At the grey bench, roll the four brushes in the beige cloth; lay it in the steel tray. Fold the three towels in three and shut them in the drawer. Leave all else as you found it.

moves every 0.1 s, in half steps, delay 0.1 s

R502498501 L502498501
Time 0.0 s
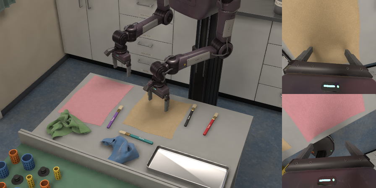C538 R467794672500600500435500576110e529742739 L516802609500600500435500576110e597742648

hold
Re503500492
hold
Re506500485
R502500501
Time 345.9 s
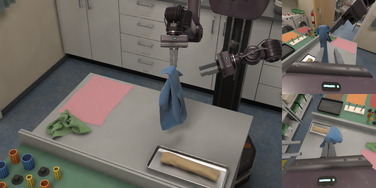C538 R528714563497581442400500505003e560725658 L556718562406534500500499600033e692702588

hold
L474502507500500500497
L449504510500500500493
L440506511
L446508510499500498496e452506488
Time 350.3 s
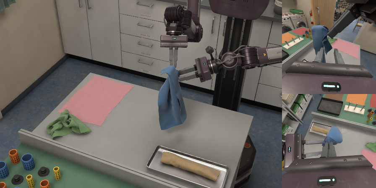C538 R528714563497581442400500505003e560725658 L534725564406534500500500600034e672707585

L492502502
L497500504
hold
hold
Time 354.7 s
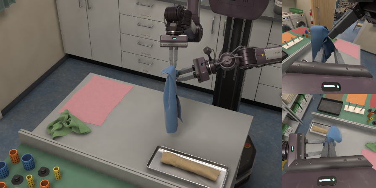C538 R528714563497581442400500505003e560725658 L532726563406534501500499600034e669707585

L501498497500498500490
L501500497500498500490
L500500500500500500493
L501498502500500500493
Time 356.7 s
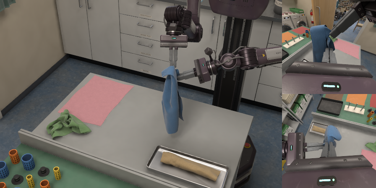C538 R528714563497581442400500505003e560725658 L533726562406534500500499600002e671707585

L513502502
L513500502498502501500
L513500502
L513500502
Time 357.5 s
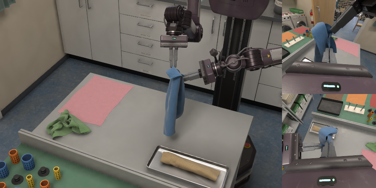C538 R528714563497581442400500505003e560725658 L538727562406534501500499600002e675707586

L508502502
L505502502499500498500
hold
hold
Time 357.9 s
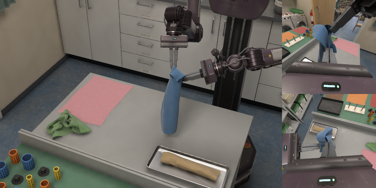C538 R528714563497581442400500505003e560725658 L539727562406534501500499600002e676707586

hold
hold
hold
hold
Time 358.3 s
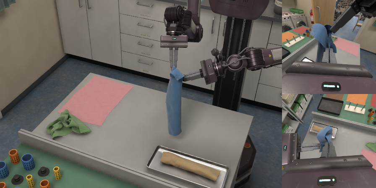C538 R528714563497581442400500505003e561725658 L539727562406534501501499600002e676707586

hold
hold
hold
hold
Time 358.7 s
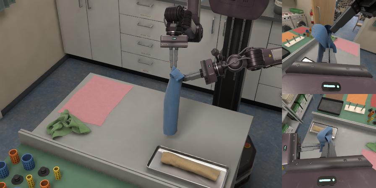C538 R528714563497581442400500505003e561725658 L539727562406534501501499600002e676707586

hold
hold
hold
hold
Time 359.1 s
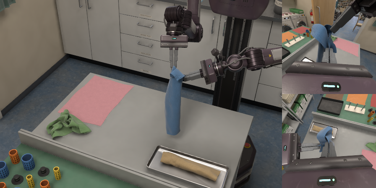C538 R528714563497581442400500505003e561725658 L539727562406534501500499600002e676707586

hold
hold
hold
hold
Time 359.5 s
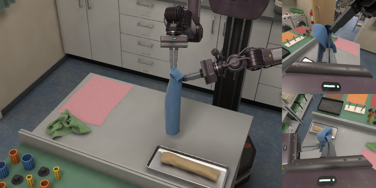C538 R528714563497581442400500505003e561725658 L539727562406534501501499600002e676707586

hold
hold
hold
hold
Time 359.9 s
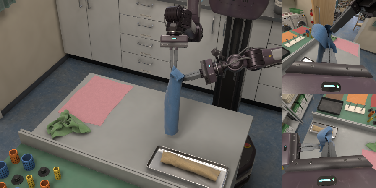C538 R528714563497581442400500505003e561725658 L539727562406534501500499600002e676707586

hold
hold
hold
hold
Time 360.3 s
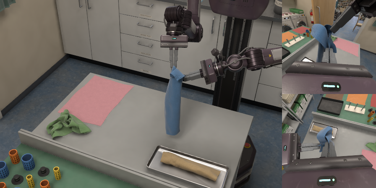C538 R528714563497581442400500505003e561725658 L539727562406534501500499600002e676707586

hold
hold
hold
hold
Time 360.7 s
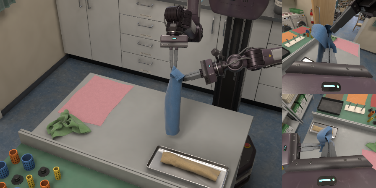C538 R528714563497581442400500505003e561725658 L539727562406534501500499600002e676707586

hold
hold
hold
hold
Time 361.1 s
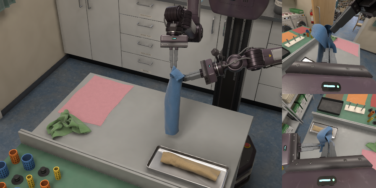C538 R528714563497581442400500505003e561725658 L539727562406534501500499600002e676707586

hold
hold
hold
hold
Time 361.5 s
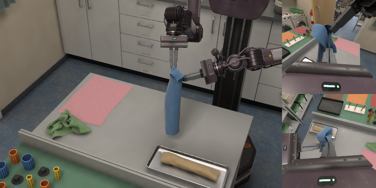C538 R528714563497581442400500505003e561725658 L539727562406534501500499600002e676707586

hold
R499496503498500501523
hold
hold
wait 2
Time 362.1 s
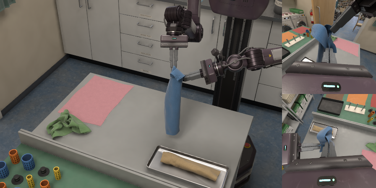C538 R528714563497581442400500505003e561725658 L539727562406534501501499600002e676707586

hold
hold
hold
hold
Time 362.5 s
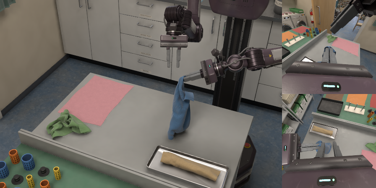C538 R528714563497581441400500505026e561725658 L540728562406534501500499600002e677707586

hold
hold
hold
R480512504497514499507 L518486495
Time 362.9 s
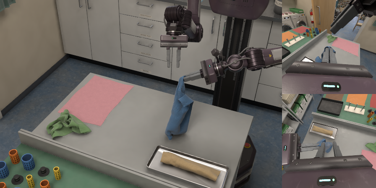C538 R528714563497581441400500505026e561725658 L540727562406534501500499600002e677707586

R459524504496528500514 L534474488
R456530504496532500500 L539468488
R463526504496530500500 L532468491
R480516504497518502500 L519480496
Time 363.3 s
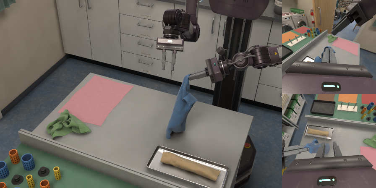C538 R521718563487580441402500521027e557727663 L545723559406534500500500600002e681705586

R493506504498506501500 L505492502
Re511502499
hold
R495506503492500502500 L505490502499500498500
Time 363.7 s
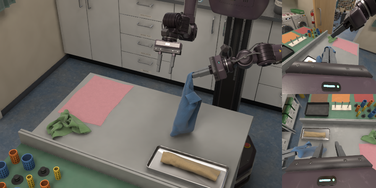C538 R518720563482579441404500529040e555728666 L548721559406534501500499600002e683703585

R482518505481498506503 L515474498499500494500
R479522507479498507500e571506525 L517472497500500491500e504476482
Re529502516 Le499482487
R497502504496500500500e494502506
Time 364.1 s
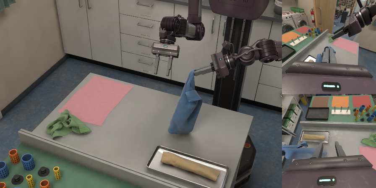C538 R515724564480572433404500528040e566729670 L550717558407538500500500600002e684701583

Re483502503 L498500501
hold
R497502504497500502500e486500503 L501494502
R490514506486498503500e500504525 L510478501499500494500
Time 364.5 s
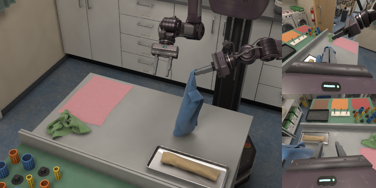C538 R515724564480570432404500529043e564729671 L550717558408539501500500600002e685700583

R477528508474498507504e520506539 L518462499499500489500
R474534510468498509500e530506545 L518456499500500488500
R475534509466498510506 L516460500499500487500
R481532506466498510500 L513462499499500487500
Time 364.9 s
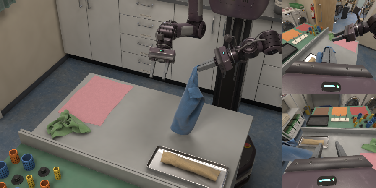C538 R511730565478557421404500527047e567730679 L553710557410544500500500600002e685696580

R485532506468496509500 L512466498500500488500
R491530505476490506500 L512470498499500489500
R500526504481482504503 L511472499500500491500
R509524509487474501500 L511476499500500491500
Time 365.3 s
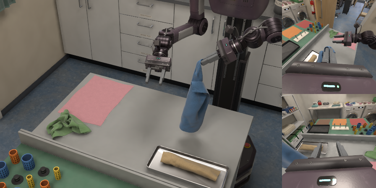C538 R507737566479537410403500523049e570730687 L556703556415552500500500600002e683690576

R517524514491470500500 L509478500501500493500
R523522517493468499500 L509478500499500494500
R530522520493466499500 L509478500499500494500
R536520523493466499500 L510480501501500493500
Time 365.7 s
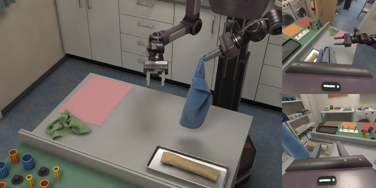C538 R511743568498530405400501502052e562731691 L558698555418557500500500600002e682686573

R542520527495468498503 L509484500501500493500
R551520529495468498500 L509484500499500494500
R558518530493466499504 L507486501499500494500
R562516529493466499500 L507488501499500494500
